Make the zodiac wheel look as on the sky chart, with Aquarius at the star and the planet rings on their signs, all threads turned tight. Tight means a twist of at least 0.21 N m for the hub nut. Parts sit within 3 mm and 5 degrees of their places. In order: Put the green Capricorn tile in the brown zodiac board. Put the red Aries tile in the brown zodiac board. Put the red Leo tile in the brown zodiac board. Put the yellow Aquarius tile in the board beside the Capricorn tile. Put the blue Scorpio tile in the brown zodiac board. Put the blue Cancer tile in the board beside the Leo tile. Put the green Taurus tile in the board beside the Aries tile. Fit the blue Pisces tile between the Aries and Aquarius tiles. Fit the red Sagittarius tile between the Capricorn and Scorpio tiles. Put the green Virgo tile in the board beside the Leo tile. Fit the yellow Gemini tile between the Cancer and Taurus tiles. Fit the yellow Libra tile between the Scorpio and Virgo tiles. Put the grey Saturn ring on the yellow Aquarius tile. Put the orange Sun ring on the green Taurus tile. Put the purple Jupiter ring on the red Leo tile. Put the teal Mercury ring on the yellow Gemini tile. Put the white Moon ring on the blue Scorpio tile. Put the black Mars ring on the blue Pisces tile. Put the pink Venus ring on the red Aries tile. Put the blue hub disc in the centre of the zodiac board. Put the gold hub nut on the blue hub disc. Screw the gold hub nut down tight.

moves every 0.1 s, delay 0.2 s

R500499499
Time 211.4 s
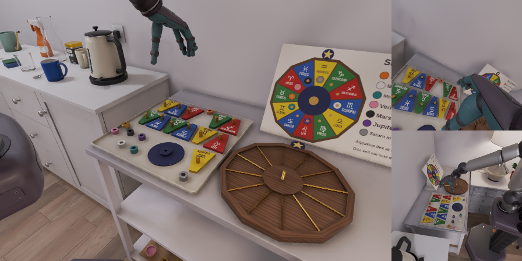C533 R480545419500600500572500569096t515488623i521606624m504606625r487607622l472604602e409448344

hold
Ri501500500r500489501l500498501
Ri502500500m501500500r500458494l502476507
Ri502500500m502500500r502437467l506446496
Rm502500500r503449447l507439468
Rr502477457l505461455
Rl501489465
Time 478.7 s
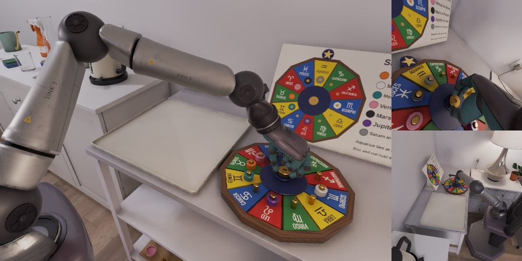C533 R553601359501600500594499465024t514527624i524566625m505566626r490543556l478542550e442524376

R499491499t500496500i500505500m500504500
R500485499t501486500i500514500m500516499r500498503l500498503
R500480500t501483500i499518500m500518499r500497504l500499503
R500476500i499513500m501513499r500500505l501498506
R498467499t500494500m501505500r500500503l501499503
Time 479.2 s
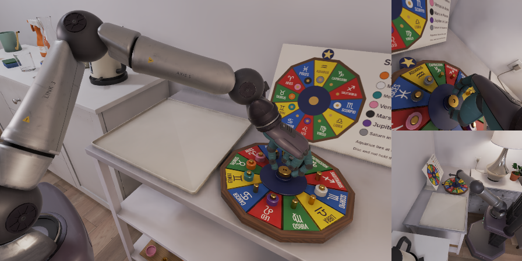C533 R553599359501600500593499465037t514521624i525573625m505573626r490542557l478541551e441523376

R495457498500498500500r500500502
R488447495500494500500r500500502l500500502
R480442492500489500500r500500502e474467472
R467445488500481500500r500500502e463457458
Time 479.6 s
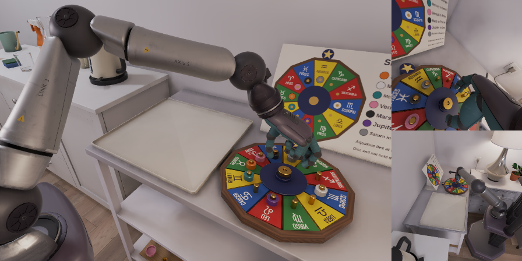C533 R553589359501600500594499465063t515508624i524586625m506586625r490541562l478540556e439520374

R455453484500474501500r500500502l500500502
R445468481500469501500r500500502
R441482479500466501500l501500501
R448493482500470501500r500499501l501500501
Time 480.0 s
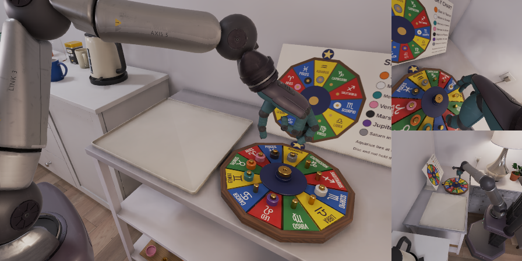C533 R542570355501600500599499486063t515508624i524586625m506586625r490541564l478539558e424503356

R458499486500476501500r500499501e474478424
R468502490500481501500e482488443
R476502492500486501500e486494463
R482502493500489501500e489497479
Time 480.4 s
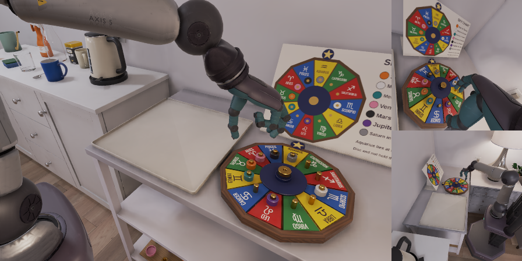C533 R527567350501600500599499515063t515508624i524586625m506586625r490540566l479539560e414494335

R488501495e493499491
hold
hold
hold
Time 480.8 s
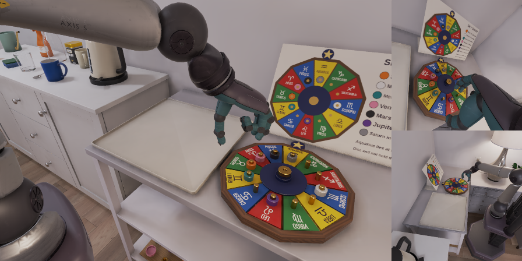C533 R520567348500600500596500528063t515508624i524586625m506586625r490540566l479539560e410493326

hold
hold
hold
hold
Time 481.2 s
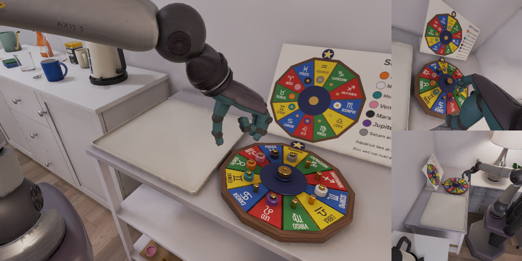C533 R519567348500600500596500529063t515508624i524586625m506586625r490540566l479539560e410493325

hold
hold
hold
hold
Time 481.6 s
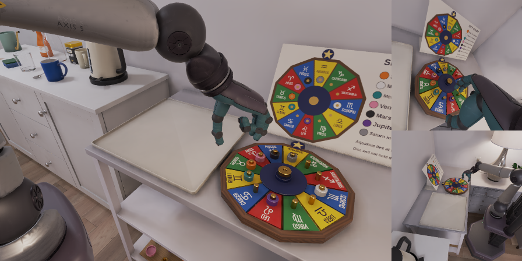C533 R519567348500600500596500529063t515508624i524586625m506586625r490540566l479539560e410493325

hold
hold
hold
hold
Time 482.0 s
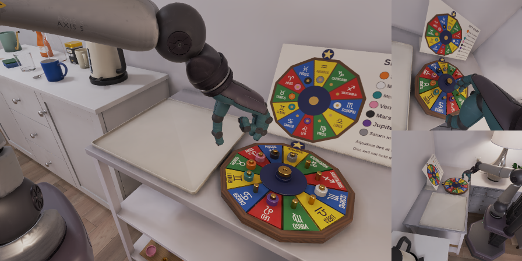C533 R519567348500600500596500529063t515508624i524586625m506586625r490540566l479539560e410493325

done
